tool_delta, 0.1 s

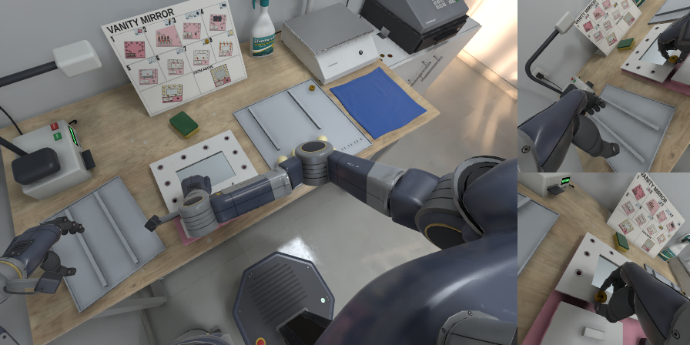R -164 684 242, -2 100 3, -35 -4 94, 13, tips 14 27 124, 16 65 125, 6 45 63, -10 43 56, -22 42 51. L -395 569 79, 0 100 0, 17 0 -98, 74, tips 15 -2 125, 21 -91 126, 4 -91 125, -13 -92 122, -28 -94 108. Base. Camera 1611, 3 90 44, 100 -3 0

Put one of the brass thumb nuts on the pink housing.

R499500501502500455509t500492500i500507500m500499503r500499502l500499502 L500500500500500500501t500499500i500501500m500501500l500500500 B500500500
